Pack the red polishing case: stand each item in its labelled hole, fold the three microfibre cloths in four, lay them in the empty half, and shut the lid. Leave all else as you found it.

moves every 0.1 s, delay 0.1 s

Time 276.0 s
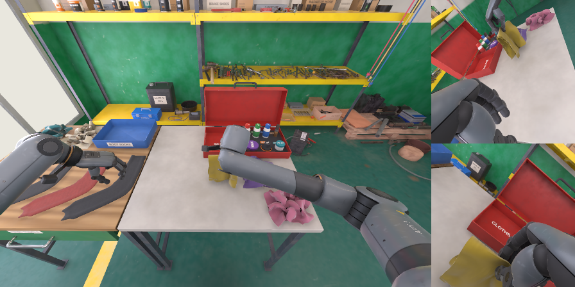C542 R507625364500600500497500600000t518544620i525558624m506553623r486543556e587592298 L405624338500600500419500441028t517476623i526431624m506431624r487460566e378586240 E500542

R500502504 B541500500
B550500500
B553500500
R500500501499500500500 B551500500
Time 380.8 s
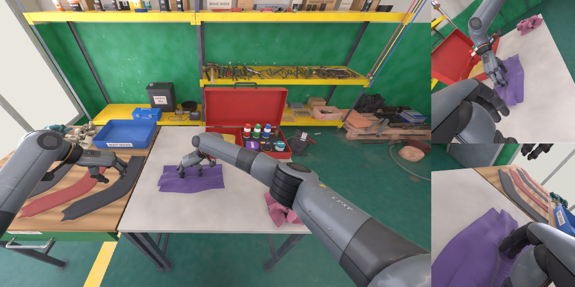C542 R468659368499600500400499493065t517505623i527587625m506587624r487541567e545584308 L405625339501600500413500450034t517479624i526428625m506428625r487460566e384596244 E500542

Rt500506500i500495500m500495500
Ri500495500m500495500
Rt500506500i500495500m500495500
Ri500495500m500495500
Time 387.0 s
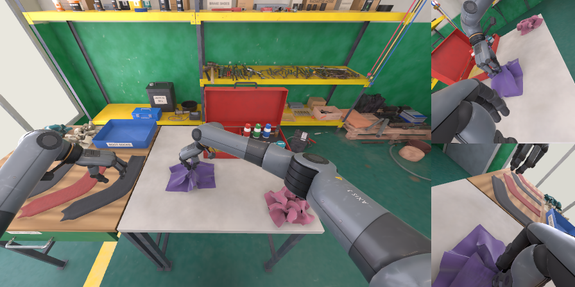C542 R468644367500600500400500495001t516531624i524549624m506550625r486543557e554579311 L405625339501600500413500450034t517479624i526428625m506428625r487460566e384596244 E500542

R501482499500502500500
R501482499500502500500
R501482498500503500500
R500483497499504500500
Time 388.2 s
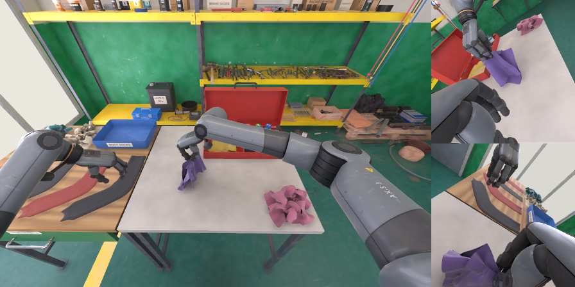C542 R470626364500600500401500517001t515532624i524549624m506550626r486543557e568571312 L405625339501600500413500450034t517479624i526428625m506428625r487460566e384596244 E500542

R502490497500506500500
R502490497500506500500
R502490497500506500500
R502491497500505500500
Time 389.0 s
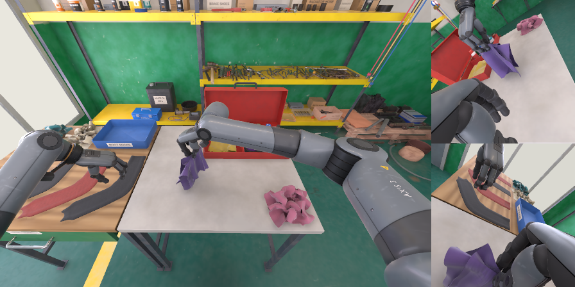C542 R471619362500600500405500531001t515532624i524549624m506550626r486543557e573568311 L405625339501600500413500450034t517479624i526428625m506428625r487460566e384596244 E500542

hold
hold
R500499500
hold
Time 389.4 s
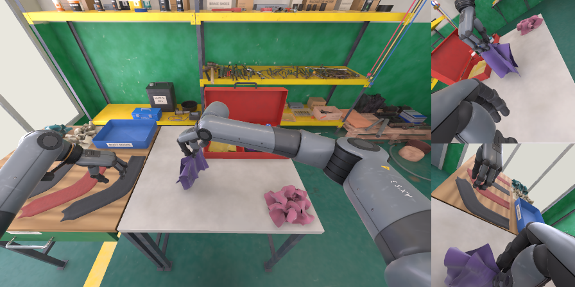C542 R471619362500600500405500532001t515532624i524549624m506550626r486543557e573568311 L405625339501600500413500450034t517479624i526428625m506428625r487460566e384596244 E500542

hold
hold
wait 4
L501500500t500503500i500497500m500497500
R500499500 L502500500500499499500
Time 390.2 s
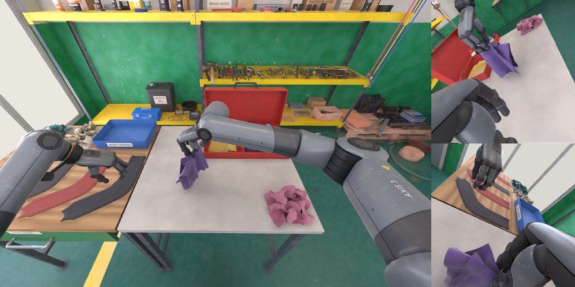C542 R471619362500600500405500531001t515532624i524549624m506550626r486543557e573568311 L405625339501600500413501450037t517480624i526427625m506426625r487460566e384596244 E500542

R501497500 L505499501500498498500
R501495501 L507498502500498497500
R501495501 L508498502500497496500
R500495501 L509498502500496495500
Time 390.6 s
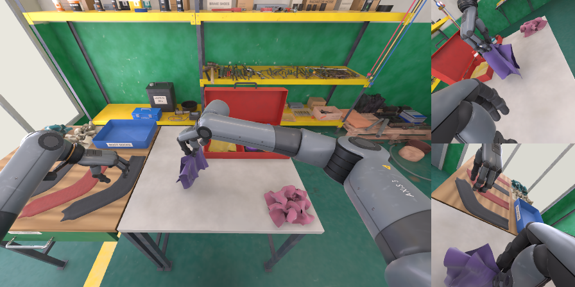C542 R472618362500600500405500531001t515532624i524549624m506550626r486543557e573567312 L408624340505600500415504447040t517482624i526425625m506425625r487460566e385597244 E500542

R500494501 L509498502500496495500
R501494501 L509498502500497495500
R501494501e501493501 L510499502500497495500
R501494501 L510498502501496495500
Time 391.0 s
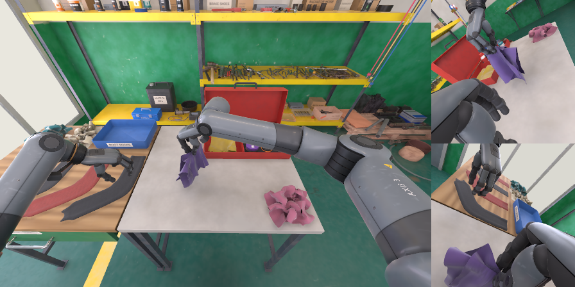C542 R472615363500600500405500531001t515532624i524549624m506550626r486543557e573565312 L412624341513599500419511443040t517482624i526425625m506425625r487460566e387599244 E500542

R501494500 L510498502500496495500
R501494500 L509499502500496495500
R501494501 L509499502500496495500
R501494502 L509498502500496495500
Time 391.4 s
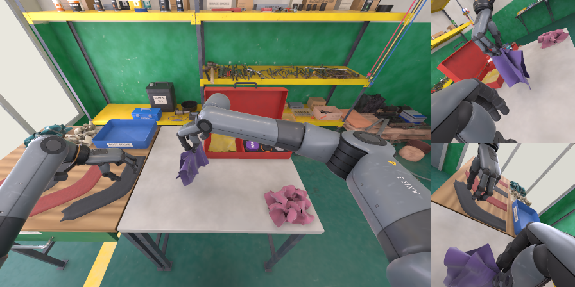C542 R472612363500600500405500531001t515532624i524549624m506550626r486543557e573564312 L416623342520598502424517438040t517482624i526425625m506425625r487460566e388602243 E500542

R501494501 L510498502500497495500
R500495501 L510498502500497495500
R500494501 L510498502500496495500
R501494501 L509498502500496495500
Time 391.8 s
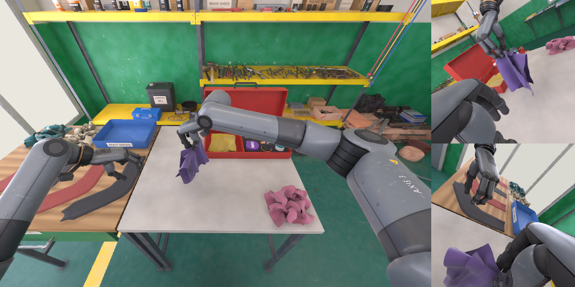C542 R472610364500600500405500531001t515532624i524549624m506550626r486543557e573563312 L421622343527596503429522434040t517482624i526425625m506425625r487460566e390604242 E500542

R501494501 L509499502501496495500
R501495501 L510499502500496495500
R501495501 L510498502500497495500
R501494501 L509498502500497495500
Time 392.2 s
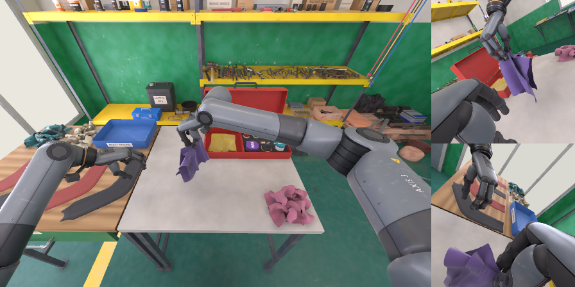C542 R473607365500600500405500532001t515532624i524549624m506550626r486543557e573562312 L426621345535593505435529430040t517482624i526425625m506425625r487460566e392607241 E500542

R501494501 L509499502500496495500
R501494500 L510499502500496495500
R500494500 L510498502500496495500
R500494501 L509498502500496495500
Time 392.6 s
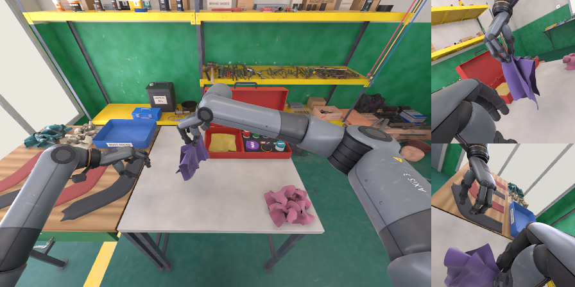C542 R473605365500600500405500532001t515532624i524549624m506550626r486543557e573561313 L430620346542590508442533426040t517482624i526425625m506425625r487460566e394609240 E500542

R501494501 L510499502500496495500
R501494501 L510499502501496495500
R501495501 L509498502501497496500
R501495501 L509498502500497496500
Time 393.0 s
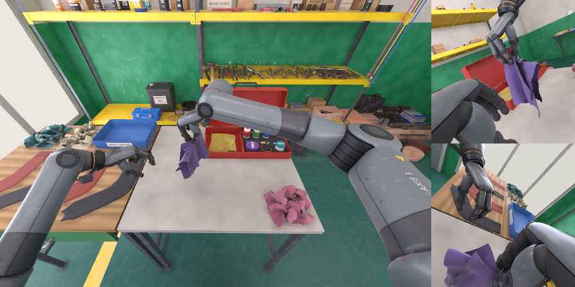C542 R473603365500600500405500531001t515532624i524549624m506550626r486543557e573560313 L434620347547588511448537423040t517482624i526425625m506425625r487460566e397611239 E500542

R501494501 L510498502500496495500
R500494501 L510499502500496495500
R500494501 L509499502500496495500
R501494501 L509498502500496495500
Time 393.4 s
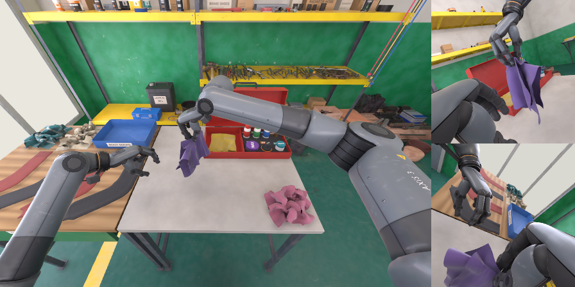C542 R473600366500600500405500531001t515532624i524549624m506550626r486543557e573559313 L439619348554583514456541420040t517482624i526425625m506425625r487460566e400614238 E500542

R501494501 L510498502500497495500
R501494501 L510499502500497495500
R501494501 L510499502500496495500
R501495500 L510498502500496495500
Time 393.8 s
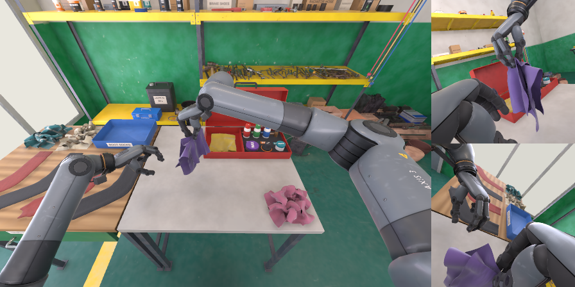C542 R474598367500600500405500532001t515532624i524549624m506550626r486543557e573558313 L443618349558580517463544418040t517482624i526425625m506425625r487460566e403616237 E500542

R500495500 L510498501500496495500
R500494501 L510499501500496495500
R500495501 L508499502501497496500
R501496500 L507499502501497496500
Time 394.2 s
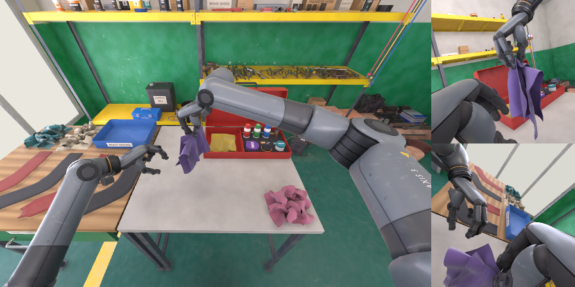C542 R474596367500600500405500532001t515532624i524549624m506550626r486543557e572557313 L447617350563575520471547417040t517482624i526425625m506425625r487460566e406618236 E500542

R501497500 L505499501500498497500
R500497500 L503499500
L502500500
hold
